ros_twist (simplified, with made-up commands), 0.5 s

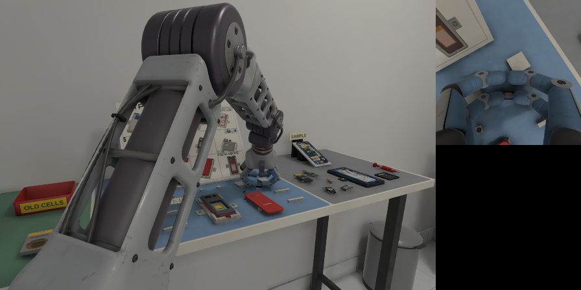R 1064 17 13, 48 15 -87, 30 -95 0, 1, tips 18 -11 128, 18 6 127, -18 14 131, -18 -14 131. Base. Camera 279 -164 323, 90 37 -23, 38 -92 0

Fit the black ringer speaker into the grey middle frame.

twist: {linear: {x: -0.075, y: 0.048, z: 0.083}, angular: {x: -0.07, y: -0.06, z: 0.14}}
gripper: {position: 0.003}
thumb: {thumb_x: 0.000, thumb_y: -0.002, thumb_z: 0.000}
index: {index_x: 0.000, index_y: 0.002, index_z: 0.000}
middle: {middle_x: 0.000, middle_y: 0.003, middle_z: 0.001}
ring: {ring_x: 0.000, ring_y: -0.002, ring_z: 0.000}
cmd_vel: {linear: {x: 0.000, y: 0.000}, angular: {z: 0.000}}
